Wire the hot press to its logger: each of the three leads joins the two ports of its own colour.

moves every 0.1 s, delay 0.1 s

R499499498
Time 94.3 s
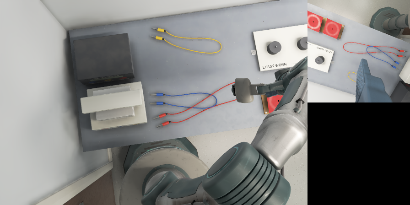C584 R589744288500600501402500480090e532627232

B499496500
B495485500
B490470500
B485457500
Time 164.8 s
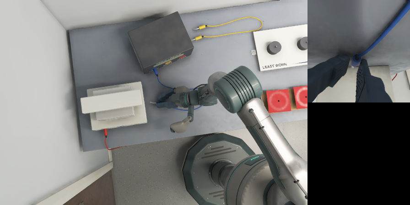C584 R499848290422562494488476404019e556714284

R501501499499500500482
hold
hold
hold
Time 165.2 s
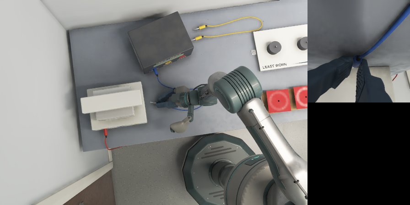C584 R499849290422562494488476404012e556714284

hold
hold
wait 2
R501483497500501500500
R501468495500503501500
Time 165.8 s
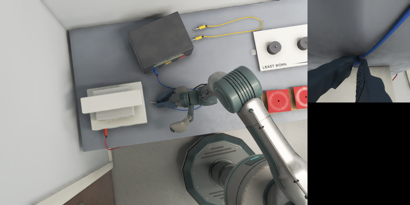C584 R499849290422562494488475404011e556715284

R500460491500509502500
R500465486500515504500
R499467480500521505500
R498469475501524505500
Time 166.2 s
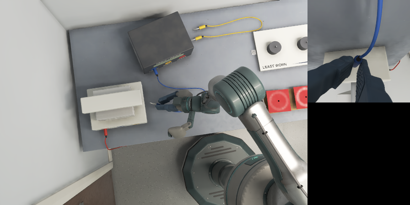C584 R498833285420559509471474408011e551700278

R494470469501525504500
R489473464501524503500
R482478462500523503500
R475484462500522503500
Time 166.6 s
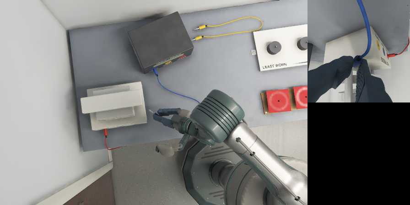C584 R495823273424556533446473420011e537694264

R466490465500522502500
R460496467500522501500
R456500470499522500500
R455502472497522500500
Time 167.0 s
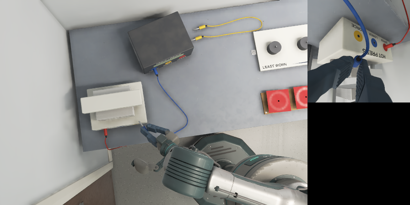C584 R479821258438555556423471444011e515691223

R456504475496522500500
R459505478495522501500
R466506482496521502500
R474505487497519503500
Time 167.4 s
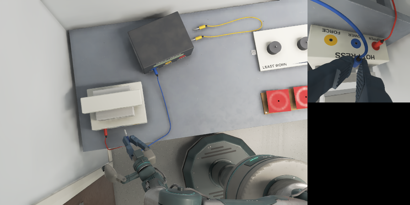C584 R463823250455558568411468468011e512692206

R487503493499512502500
hold
R502499500
hold
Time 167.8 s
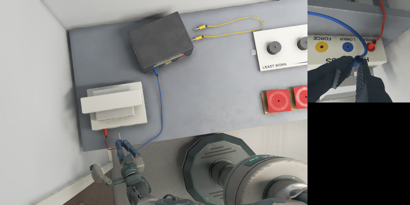C584 R458824248464559573408466482011e511696200

R501500500
R501509502499499500500
R501520505498499500500
R501526508498499500500
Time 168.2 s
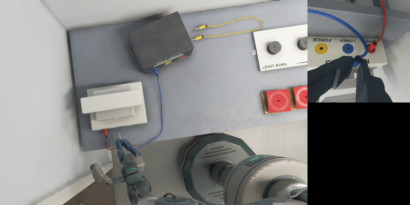C584 R458827248464559572408466482011e510697200

R501526508498498500500
R501524507498498500500
R501522507498499500500
R500514508
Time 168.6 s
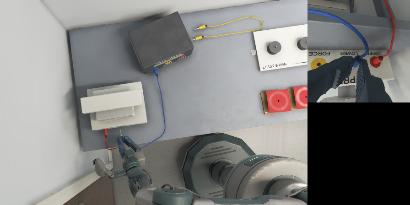C584 R457838252463561570408466481011e509706204

R500505509
R500498508500499501500
R500498508
R501498507
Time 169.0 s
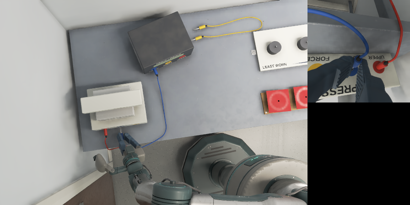C584 R457841255462562568408465480011e508710207

hold
R500498506
hold
R500498505
R501498499501502500500
R502498494502502501500
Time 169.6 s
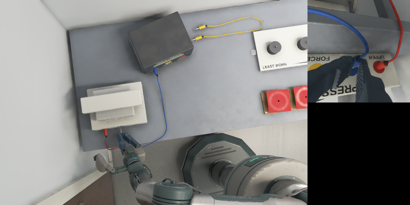C584 R457841255462563568408465480011e509709208

R502498495
R501498501501501500500
R500497506
R500498508
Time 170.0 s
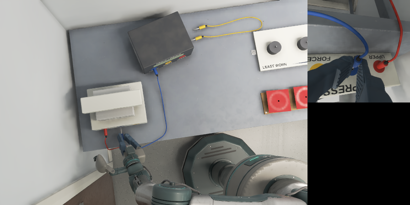C584 R457841255463561570408465482011e508710207

hold
R501499502
hold
hold
R500498506
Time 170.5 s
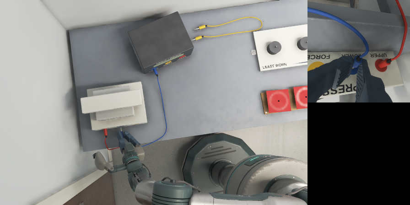C584 R457841257463561570408466482011e508710208

R500499511
R500499510
R500498506
hold
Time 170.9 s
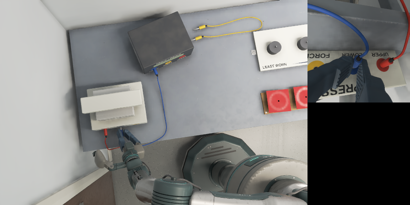C584 R457841259463562570408466482011e509710210

hold
R501498501
R501498499501500501510
R501498498501500501508
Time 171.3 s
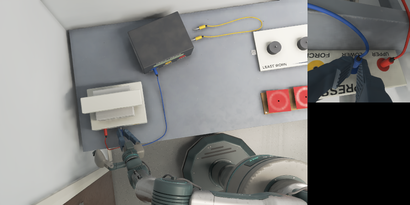C584 R457841259463562570408466482011e509710210

hold
hold
R502499498
R501502496500501500500
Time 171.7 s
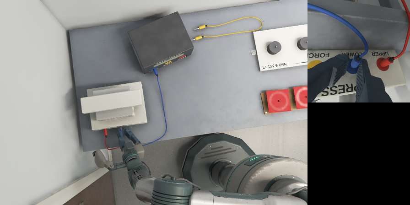C584 R457840259463561570408465482019e509710210

R500505493
R499507491501502500500
R499507491501502500500
R500504494
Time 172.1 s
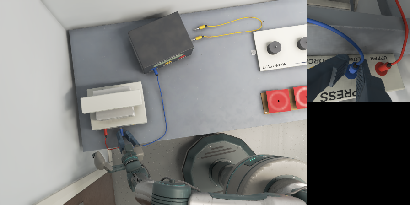C584 R456843256465561571408465484019e508713208

hold
hold
R501498499500500500481
hold
hold
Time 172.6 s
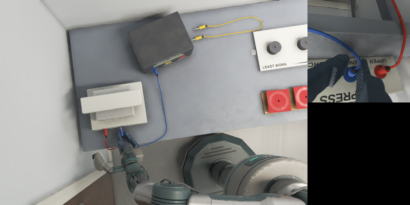C584 R456844256465561571407466484019e508715206

hold
hold
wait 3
R501499505
R500499511
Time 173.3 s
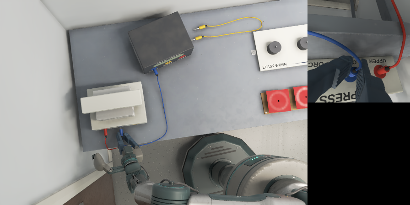C584 R456844255465561571407466484013e508715206

R499498517
R498498520
R498498519
R498499514
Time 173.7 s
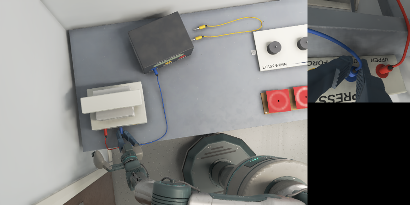C584 R455844258465561571407466484013e508715209

hold
hold
R499498512
R498499513
R498499514
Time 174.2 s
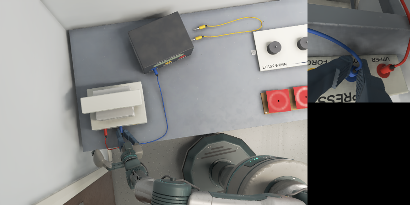C584 R455844259465561571407466484013e508715210

hold
hold
R499498505
R500498498
R501498496
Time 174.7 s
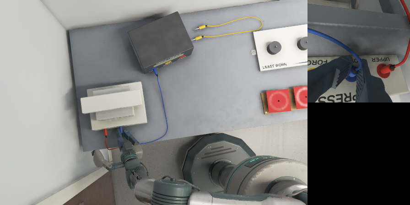C584 R455844259465561571407466484013e508715210

hold
hold
hold
hold
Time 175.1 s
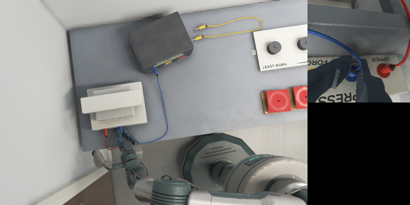C584 R455844259465561571407466484013e508715209

R501498497500500500510
hold
hold
hold
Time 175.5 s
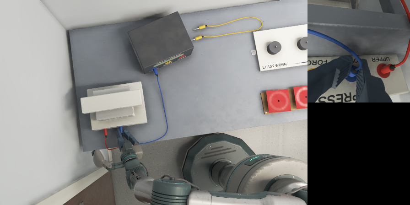C584 R455844259466561572407466485013e508715209

hold
hold
R504492497
R508481491
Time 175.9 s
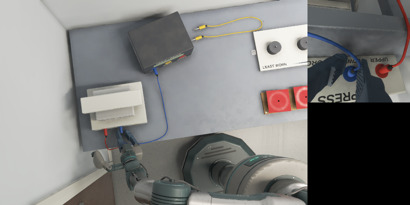C584 R456843258465561571407466484023e508714208

R511472483500499500500
R513471479500498500500
R514481474499493498506
R512497469497487496500
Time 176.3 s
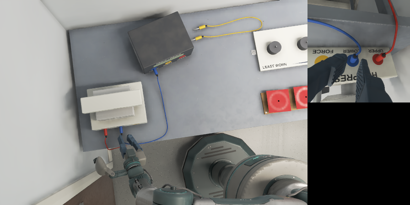C584 R459834251464561570408466482023e509705205

R511514464496482493511
R510528458496481491500
R509538459498480491505
R508546464499480492500
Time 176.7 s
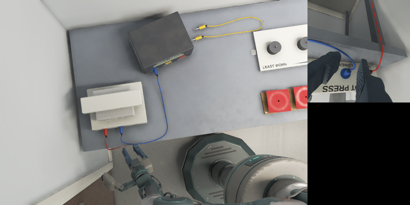C584 R463844234453569555413475458039e508706198

R506552476501479493506
R504556487503477495500
R502558497504476496500
R502558504505476496500
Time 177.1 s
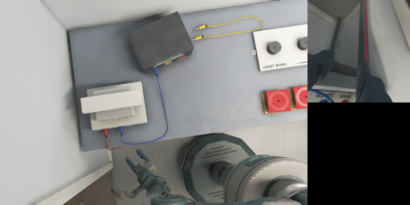C584 R465863227446571544426483435045e507720198

R501558508506477497500
R501558509506478497500
R500556507507478497500
R500552506507479498500
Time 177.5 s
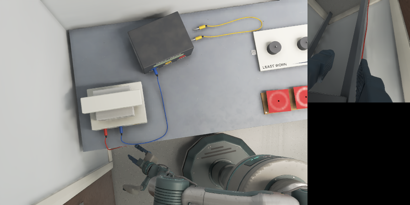C584 R465887230437571532449493414045e510744208

R501540504505484499500
R502520503502492500500
hold
hold
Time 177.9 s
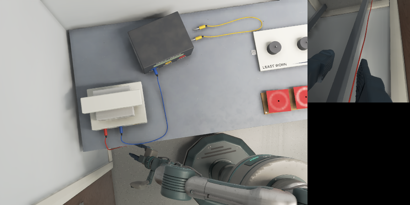C584 R465901232433570524465500406045e516761214

hold
hold
R500501500e500503501
R500505500e500507500
R501509500e500511501
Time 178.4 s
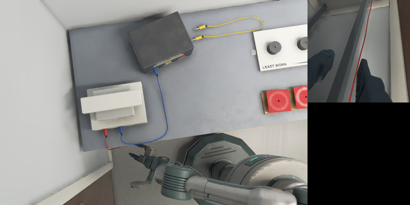C584 R464902232433571524465500406045e516763214

R501512499e500514501
R501515499e500517500
R501518499e501520500
R501521500e502523500
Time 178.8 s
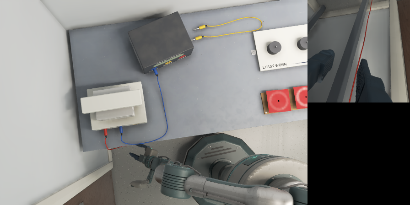C584 R464909232433570524465500406045e517769214

R501525500e503527500
R501525500e502527500
R501522499e501525500
R501520499e500522500
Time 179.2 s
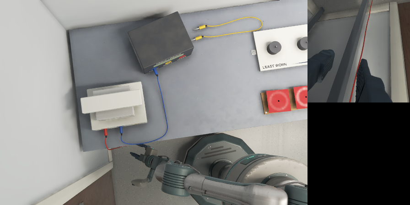C584 R465920232433571524465500406045e517780214

R501520499e500523500
R500521500e500523501
R500522500e501524501
R500521500e500523500
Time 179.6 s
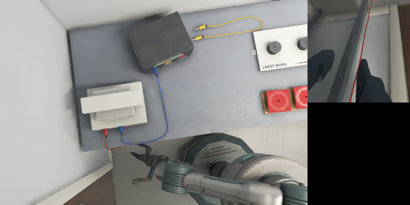C584 R465928232433570524465500406045e517787214

R501521499e500523500
R501521499e500523500
R501522499e501524500
R501521500e501523501
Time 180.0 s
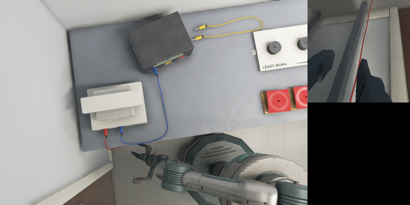C584 R464938232433570524465500406045e517799214

R501520500e500522501
R501521500e500523501
R501521499e500523500
R501522499e501524500
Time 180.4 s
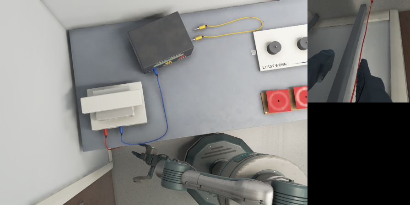C584 R465946232433571524465500406045e517805214

R500521499e501523500
R500521500e501523500
R501519500e500521501
R501519500e500521501
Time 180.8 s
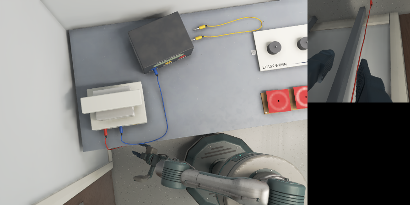C584 R464955232433570524465500406045e517815214

R501519499e500521500
R500519499e500521500
R501521499e500523500
R501522500e500524501
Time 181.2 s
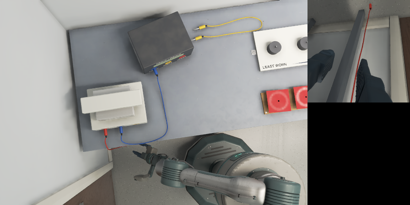C584 R465964232433570524465500406045e517823214

R501522500e500524501
R500522500e501525501
R500521499e501523500
R500520499e500522500
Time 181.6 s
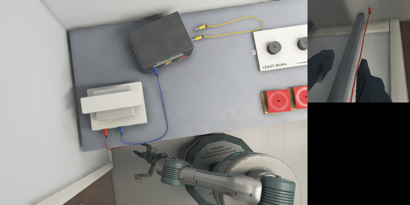C584 R465975232433570524465499406045e517835214

R501520500e500522501
R501522500e501524501
R501521500e501523501
R500520499e500522500
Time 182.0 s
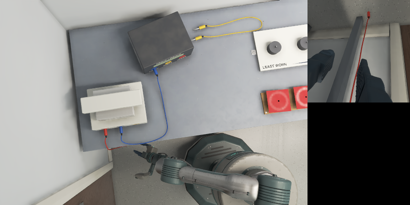C584 R465983232433570524465499406045e517842214

R500520499e500522500
R500521500e500523500
R501521500e500523501
R501519500e499521501
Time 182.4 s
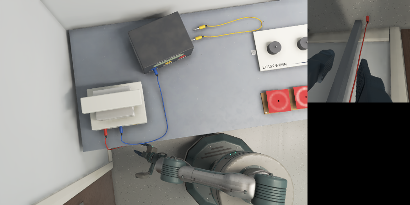C584 R465992232433570524465500406045e517851214

R500516500e498518501
R500512500e498514501
R501510499e500511500
R501506499e501508500
